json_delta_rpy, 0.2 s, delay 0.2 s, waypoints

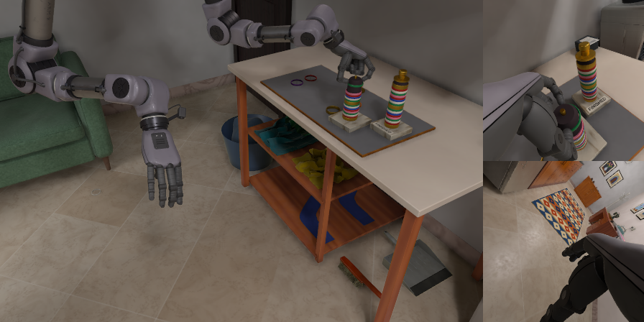R 299 -288 766, -8 -23 -97, 89 -46 3, 96, tips 15 -12 123, 26 105 124, 5 106 125, -16 106 122, -40 102 103. L 523 355 815, 22 -24 -95, -66 -75 4, 25, tips 15 -18 109, 23 -73 109, 5 -44 67, -12 -41 60, -27 -39 54. Base. Camera 855 -779 1363, -45 66 -59, 84 54 -4

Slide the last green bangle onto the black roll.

{"right": {"position": {"x": 0.2, "y": 0.1, "z": 0.0}, "rotation": {"roll": 0.3, "pitch": 0.0, "yaw": 0.0}, "thumb": {"thumb_x": 0.0, "thumb_y": 0.1, "thumb_z": 0.0}, "index": {"index_x": 0.0, "index_y": -0.1, "index_z": 0.0}, "middle": {"middle_x": 0.0, "middle_y": -0.1, "middle_z": 0.0}, "ring": {"ring_x": 0.0, "ring_y": -0.1, "ring_z": 0.0}, "little": {"little_x": 0.0, "little_y": -0.1, "little_z": 0.0}}, "left": {"position": {"x": 0.7, "y": -0.6, "z": -9.8}, "rotation": {"roll": -7.4, "pitch": -6.7, "yaw": 1.0}, "grip": 0.10, "thumb": {"thumb_x": 1.1, "thumb_y": -4.1, "thumb_z": -1.0}, "index": {"index_x": 0.0, "index_y": 2.4, "index_z": 0.4}, "middle": {"middle_x": 0.0, "middle_y": 0.0, "middle_z": 0.7}, "ring": {"ring_x": 0.1, "ring_y": 0.5, "ring_z": 0.2}, "little": {"little_x": 0.2, "little_y": -0.1, "little_z": -0.1}}, "base": {"forward": 0.2, "left": -0.1, "turn_left": 0.0}}
